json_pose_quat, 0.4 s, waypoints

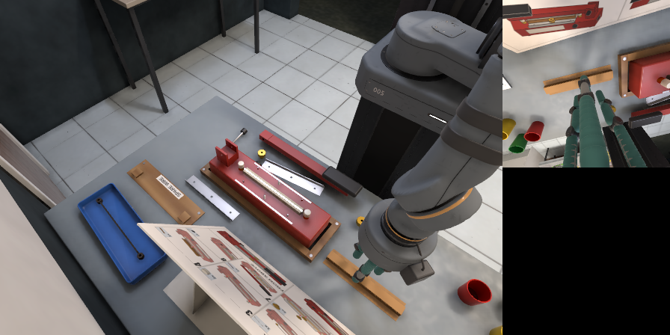R 437 157 56, -2 -1 -100, 49 -87 0, 42. Base. Camera 724 129 665, -42 -42 -80, -68 74 -3
{"arm": {"position": [0.437, 0.157, 0.056], "rotation": [0.003, 0.967, 0.254, -0.010], "gripper": 0.042}, "base": [0.000, 0.000, 0.000]}

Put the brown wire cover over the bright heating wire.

{"arm": {"position": [0.437, 0.160, 0.021], "rotation": [-0.001, 0.966, 0.257, -0.004]}}
